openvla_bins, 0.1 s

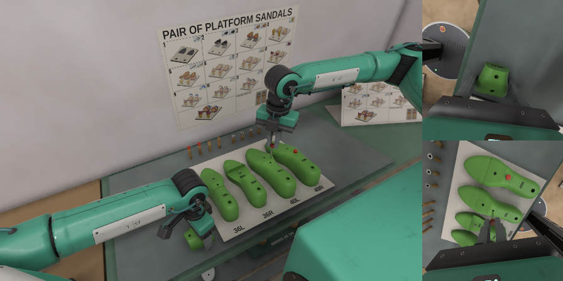R 198 9 675, 7 77 63, 84 29 -46, 12. L -34 271 611, 8 78 63, -62 -45 64, 72. Base. Camera 614, -8 -78 -62

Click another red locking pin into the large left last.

129 130 130 128 128 128 1 128 128 128 128 128 128 145 128 128 128
